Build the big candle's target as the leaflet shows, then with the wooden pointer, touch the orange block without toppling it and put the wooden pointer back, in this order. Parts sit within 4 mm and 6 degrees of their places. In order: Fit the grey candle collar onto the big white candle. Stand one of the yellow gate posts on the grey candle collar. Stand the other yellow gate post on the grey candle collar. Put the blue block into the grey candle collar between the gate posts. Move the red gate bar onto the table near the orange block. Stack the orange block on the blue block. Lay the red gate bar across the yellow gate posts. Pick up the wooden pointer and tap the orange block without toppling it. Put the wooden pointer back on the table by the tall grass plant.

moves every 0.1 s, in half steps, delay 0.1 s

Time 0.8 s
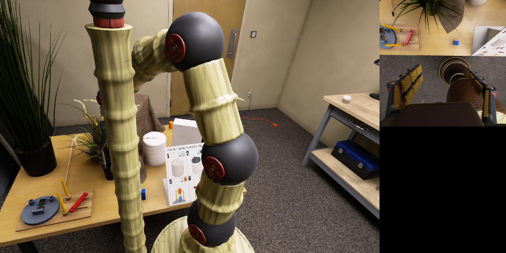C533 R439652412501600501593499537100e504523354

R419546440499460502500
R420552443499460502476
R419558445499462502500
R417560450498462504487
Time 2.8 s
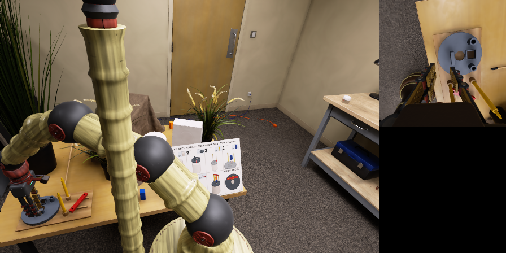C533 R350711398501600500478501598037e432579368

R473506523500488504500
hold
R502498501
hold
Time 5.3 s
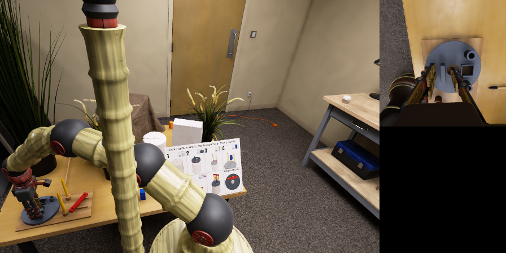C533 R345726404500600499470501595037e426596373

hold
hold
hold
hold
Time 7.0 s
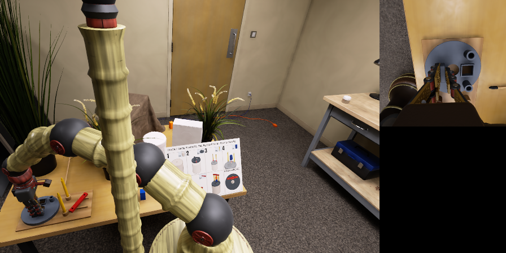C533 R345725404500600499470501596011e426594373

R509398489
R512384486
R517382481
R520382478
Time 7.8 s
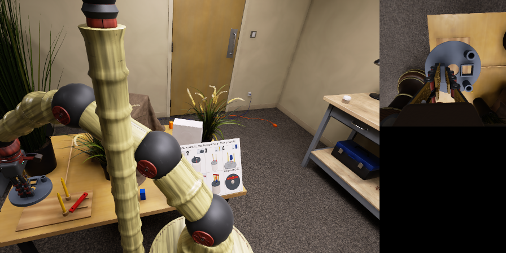C533 R350683398499600500470500596011e440564366

R540388471
R544388473
R548390474
R553392477
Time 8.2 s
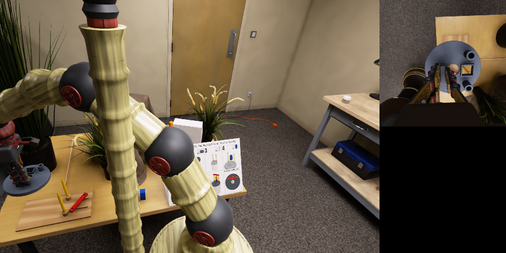C533 R358660392499600500470500596011e451549360

R559394477
R567396480
R572400484
R579408492
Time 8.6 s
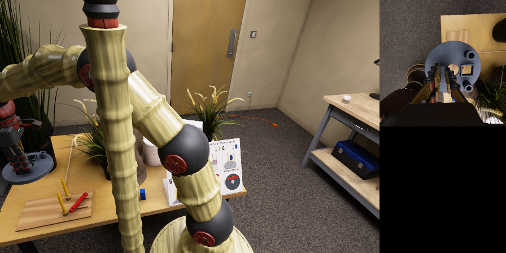C533 R369639388499600500470500596011e466537355

R585414499
R591420505501502498500
R597426512
R601436523
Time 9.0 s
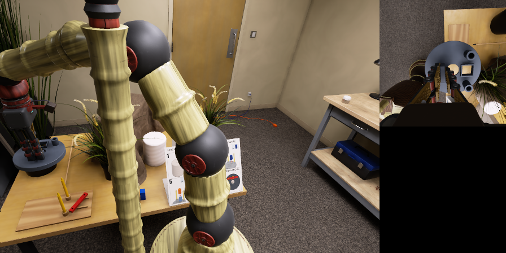C533 R386622387499600500471500596011e483527351

R602444531
R602450540
R602456547
R601460553
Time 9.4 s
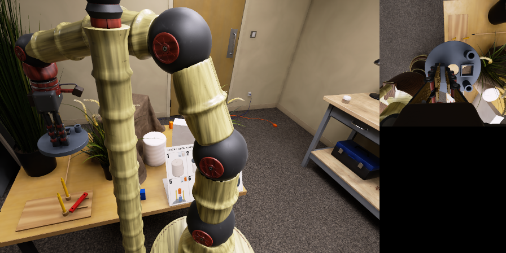C533 R406611393498600500471500596011e500521347

R599462559
R597464564
R593466567
R591468573
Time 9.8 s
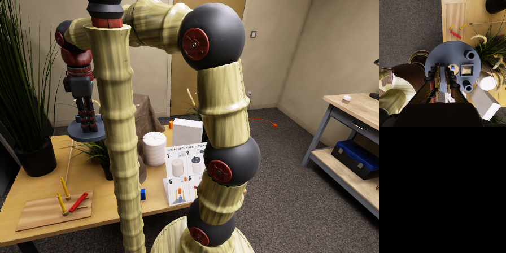C533 R426604404498600499471500596011e512519344

R590470576
R586470579502500496500
R583470582
R579472587
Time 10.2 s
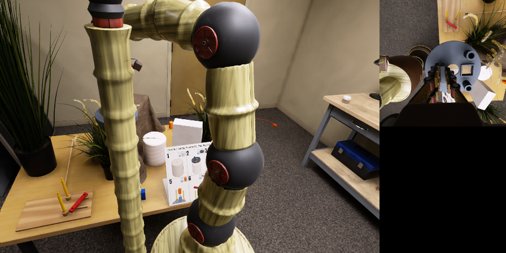C533 R442598417498600499471500596011e517518344

R577476591
R571480595
R567484599
R561490603
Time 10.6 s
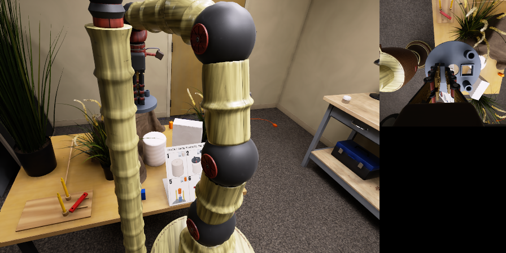C533 R460593437499600499471501596011e516518349

R556498605
R546508608
R536516610
R526528610
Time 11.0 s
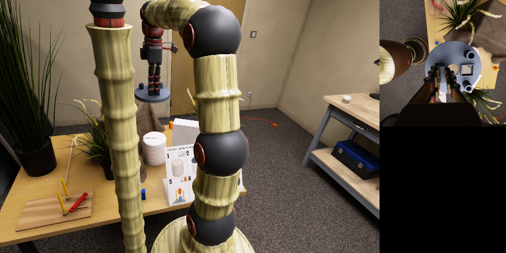C533 R471593459499600499471501596011e512521363

R518540607
R511550604
R503556601
R497564596
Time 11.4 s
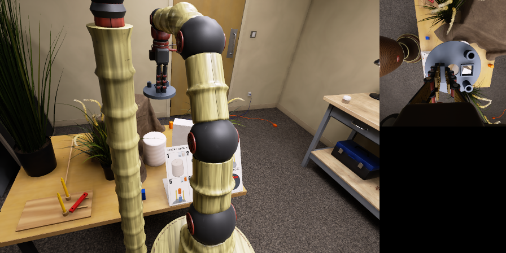C533 R474601481500600499471501596011e508528382

R490572591
R488578586
R486582581
R483584577
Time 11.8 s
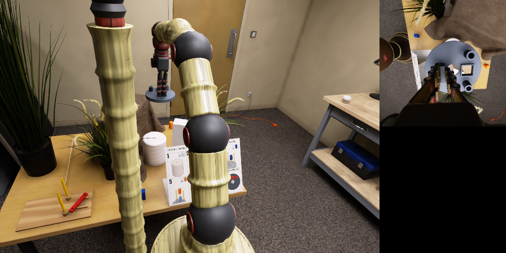C533 R473615501500600499471501596011e504539400

R483588573
R482592568
R484596565
R485596563
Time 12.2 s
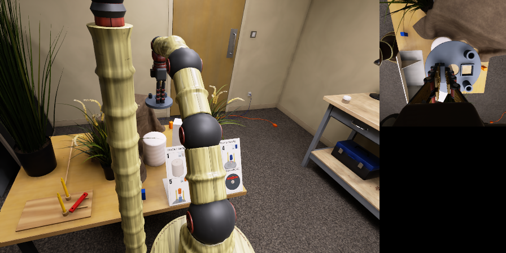C533 R469633516500600499471501596011e499554416

R486600559
R490602554
R496604552
R502600548
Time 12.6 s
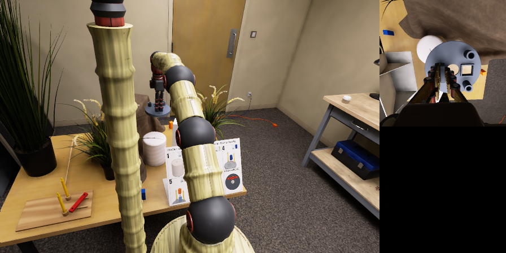C533 R466654529500600499471501596011e496572429

R507596542
R509576530
R509552519
R506524507
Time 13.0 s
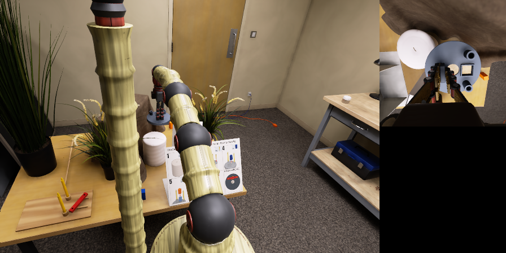C533 R467673538500600499471501596011e495590437

hold
R504498495
hold
hold
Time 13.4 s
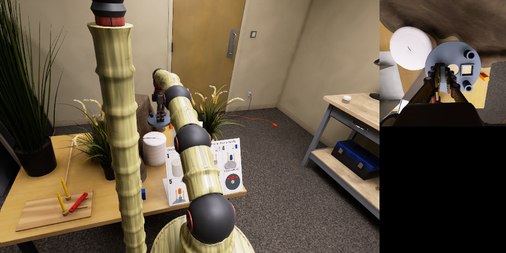C533 R467677540500600500471500596011e495592438

hold
R502498494
R503498493
hold
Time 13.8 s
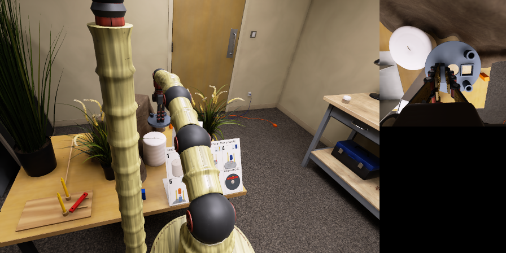C533 R467677540500600500471500596011e495593438

hold
hold
R502496475
R499496450
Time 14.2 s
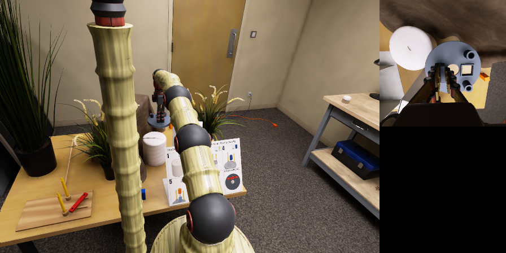C533 R467677539500600500471500596011e495592438

R497492425
R496492412
R496496405499502502500
R495500407
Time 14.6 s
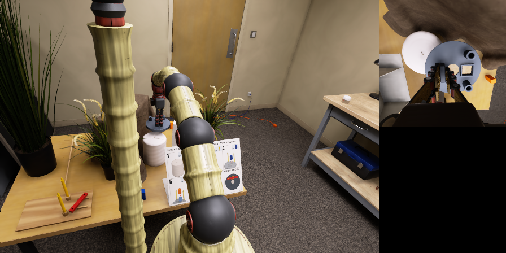C533 R466677526500600501471499596011e495575429

R497500414
R497500423
R499508445
R500518468
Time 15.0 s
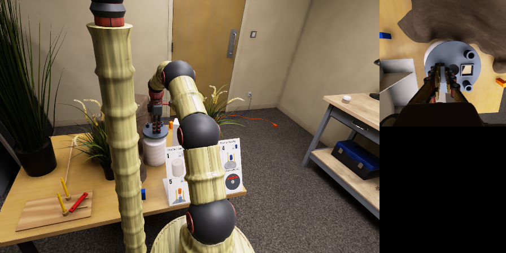C533 R465678509499600501472499596011e496562418

R502526486
R502524496
R503518497
R503512497
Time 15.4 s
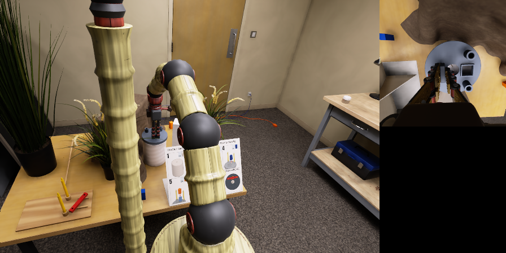C533 R464684505499600500472500596011e495563418

R503512497
R504518495
hold
R504506495496500498500
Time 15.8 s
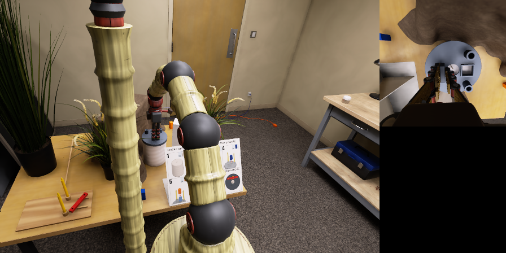C533 R464687505498600501472498596011e495564418

hold
hold
R504502495500500500518
hold
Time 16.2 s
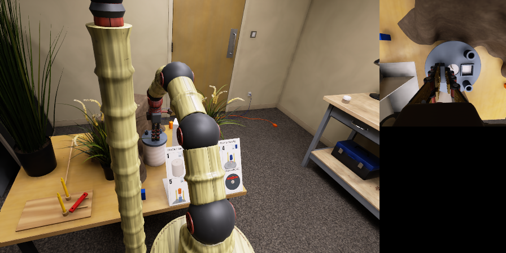C533 R464688505499600500472500596011e495564419

hold
hold
hold
R503500497
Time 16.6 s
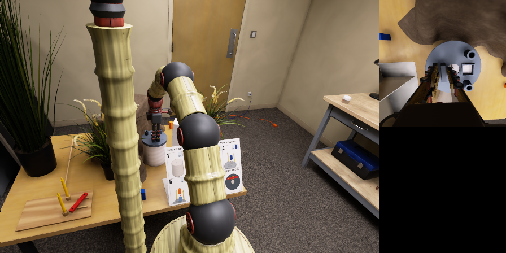C533 R464688505499600500472499596027e495564419

hold
hold
R503480497
R503454497
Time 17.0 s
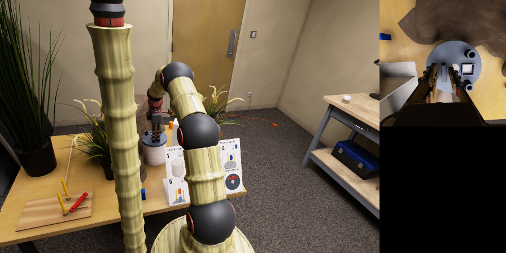C533 R464688505499600500472500596029e495565419

R503418497
R504400491
R507390479500504500500
R513394464498508499500
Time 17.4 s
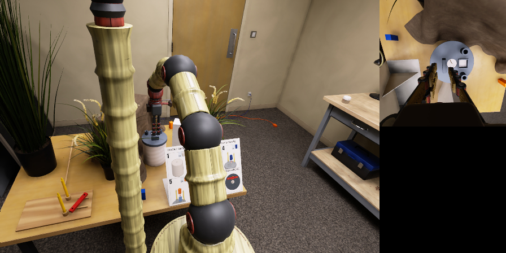C533 R465672504499600500472499596030e496558414

R517404444498512499500
R521418424498514499500
R519434408498516499500
R514448398498518499503
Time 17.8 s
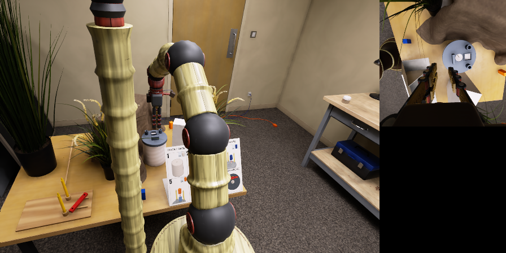C533 R468654491499600500481499598030e500545401

R508464393498518499500
R503476389497520501500
R497486386497520501500
R491492386498520499500
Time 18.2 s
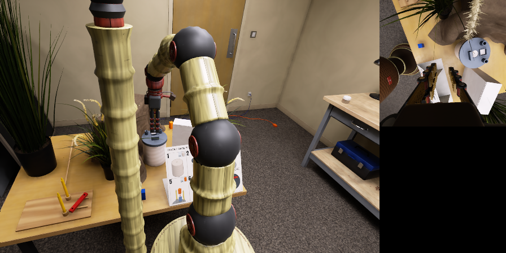C533 R468647470499600501494499600032e505533383

R482498386498518499500
R474504390497518501500
R467510391497518501500
R459514394497518501500
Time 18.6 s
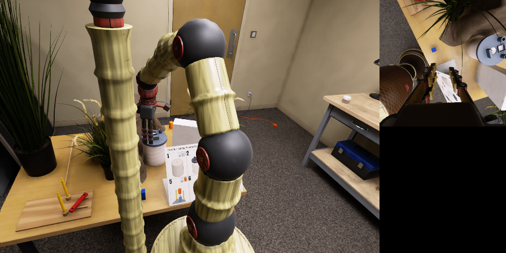C533 R464647450499600501506499600033e507527367

R452518398498518499500
R445522403497518501500
R438524409497516501500
R431526415497516501500
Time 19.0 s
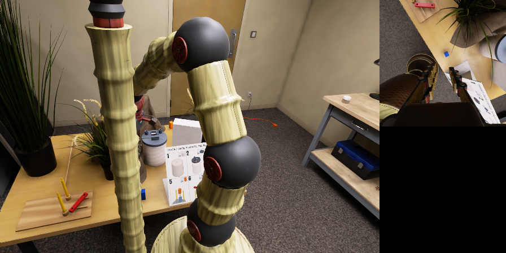C533 R453652427500600501520499598033e507525358

R425530421497516501500
R420532428497516501500
R414534436497514501500
R408536445498514504500
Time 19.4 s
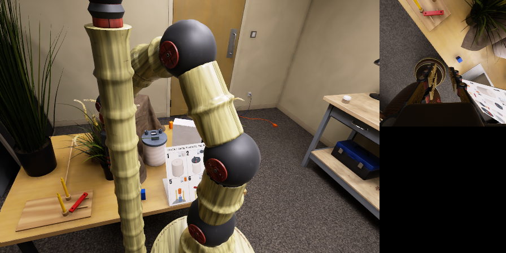C533 R437659412501600501531499595033e501527356

R405538452498516504500
R404538460499516502500
R402540470499516502500
R399542477498516504500
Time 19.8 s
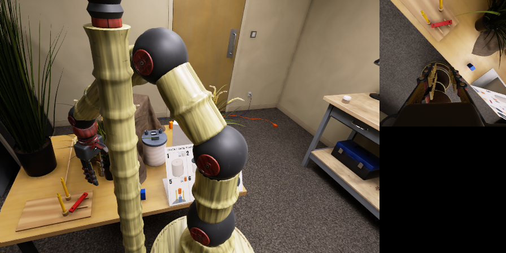C533 R417667403501600501541499591033e488531359

R398544486498516504500
R398546495499514502500
R399546503499516502500
R401546509500516504500
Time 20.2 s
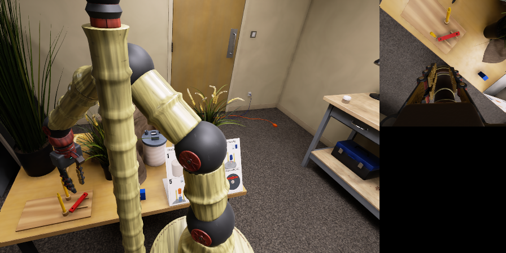C533 R396676402501600500551499586033e471541363

R405546515500516504500
R414544519501516503500
R434534518501512503500
R453522513501508503500
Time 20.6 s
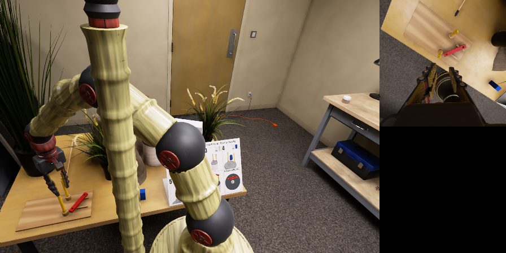C533 R377686406501600500561499580033e455553368

R478510506
hold
hold
hold
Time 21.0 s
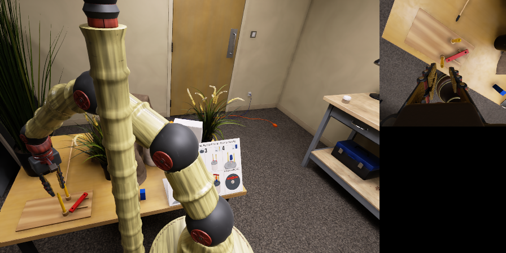C533 R373688407500600500562500578033e451558370

hold
hold
R500496500
hold
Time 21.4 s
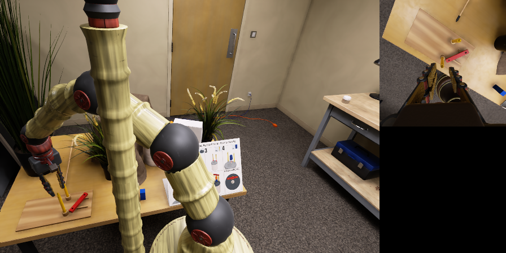C533 R372688407500600500562500578033e451558370

hold
R503496499
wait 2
R501516498
R500538496
R502560496
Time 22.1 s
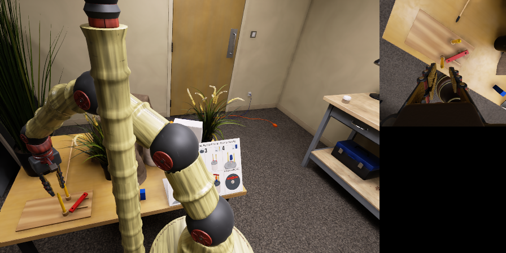C533 R372689408500600500562500578033e450559370

R501568498
R503570497
R503562497
R503544499
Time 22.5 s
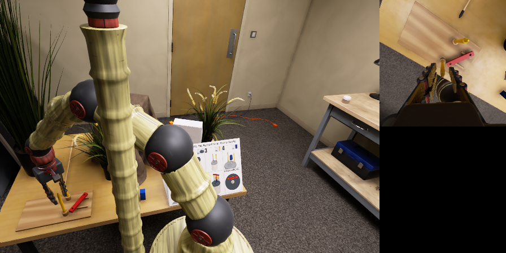C533 R372704407501600500562500578033e445566372

R503528499
R501510498
R503502497
hold
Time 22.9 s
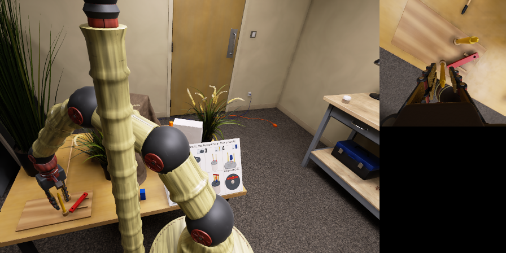C533 R372711407500600500562500578033e443571373

R503496499499500502467
hold
hold
Re484506506
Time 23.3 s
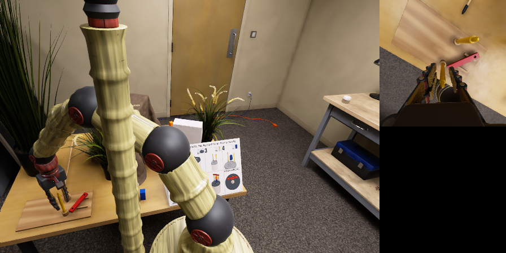C533 R372711407500600500562500578032e443571374

hold
hold
hold
hold
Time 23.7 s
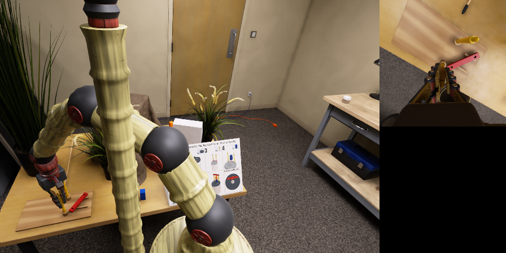C533 R372711407500600500562500578010e443570374

hold
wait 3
R502494496
hold
hold
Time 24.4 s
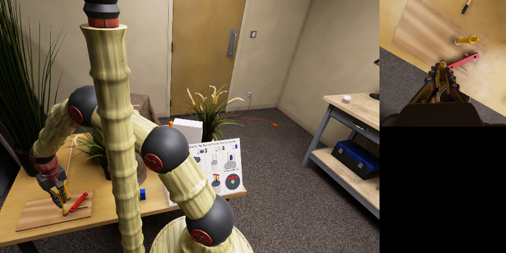C533 R372711407500600500562500578009e443570374

R503496499
hold
R503492499
R503476499
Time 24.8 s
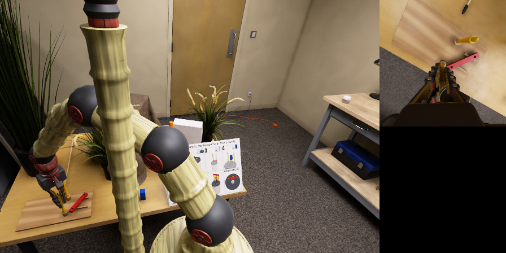C533 R372711407500600500562500578009e443570374

R503456497
R513440495
R525434491
R551428487501498498500
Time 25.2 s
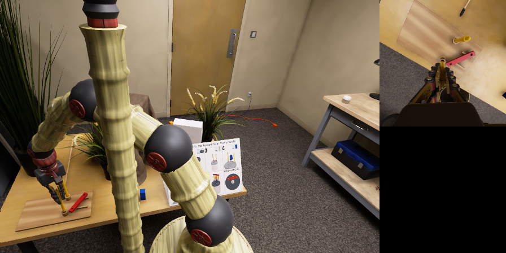C533 R373702407499600500562500578009e446565372

R573424481501496498500
R587422478499494497500
R593424480499494497500
R595426485499492497500
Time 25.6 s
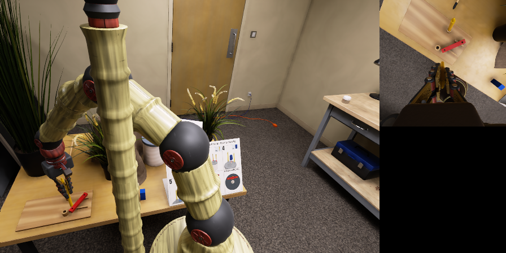C533 R388687403499600500560500580009e458551368

R596430488499490497500
R597428497499488497500
R597430506499488497500
R596430518499486497500
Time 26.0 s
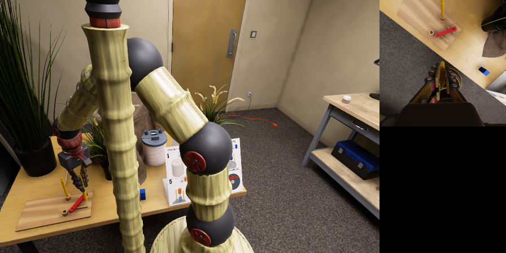C533 R407673401499600500554500584009e476537362

R594432528501484498500
R590432544501482498500
R586434553502482496500
R582438562500484496500
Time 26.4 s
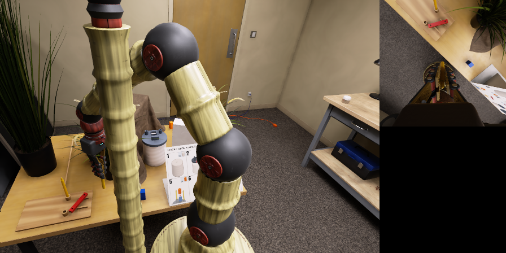C533 R426660407498600500544501590009e493529357

R578440567501484498500
R577440571501484498500
R578440573502484496500
R574442576502486496500
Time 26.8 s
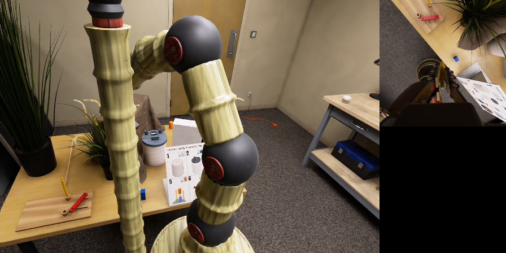C533 R440650419498600499534501594009e504525356

R573444580501486498500
R569446583503488499500
R568448587503488499500
R565452590502488496500
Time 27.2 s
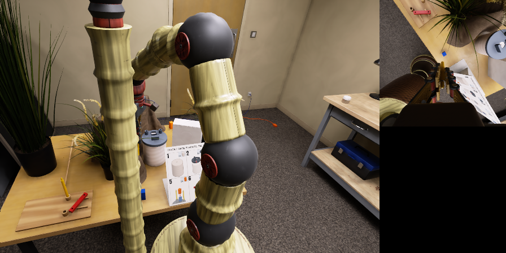C533 R456637437499600499524501597009e509523357

R560458596501486498500
R552466604501488498500
R543478609503488499500
R531492613503488499500
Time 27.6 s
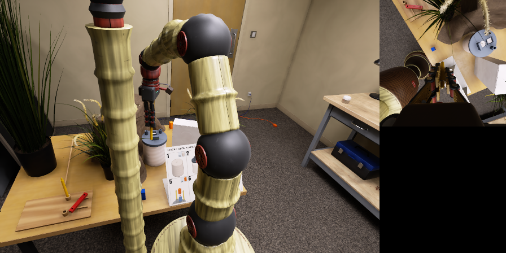C533 R468630457499600499516501599009e509525366

R518506614503488499500
R503522612503490499500
R490536608503490499500
R476548600503490499500
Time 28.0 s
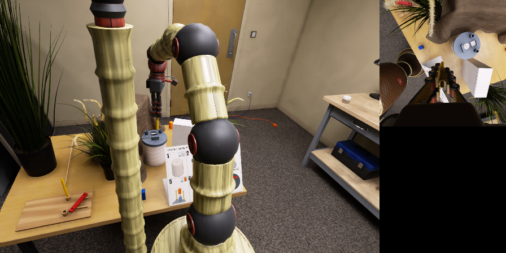C533 R470632480500600498508502600009e506531384

R467554595504490500500
R459562587504492502500
R454566580504494502500
R450568573504494502500
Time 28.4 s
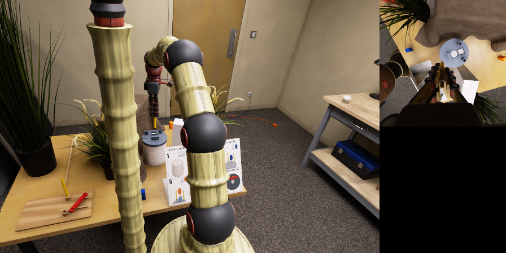C533 R463644500500600498501502600009e499544403

R450564564504492502500
R459552548
R471534533502496501500
R485516515
